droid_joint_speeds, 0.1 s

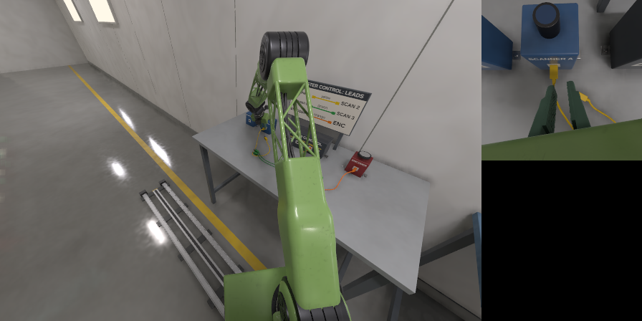R joints 1 44 90 -42 33 70, 1016 -102 73, 32 -37 -87, -63 -77 9, 20. Torso joints 575. Base. Head -7 41. Camera 23 185 654, 75 -9 -66, -12 -99 0

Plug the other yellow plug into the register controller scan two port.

[0.02, -0.07, 0.16, -0.01, -0.17, -0.66, 0.81, 0.000, 0.000, 0.000, 0.00, 0.00, 0.00]
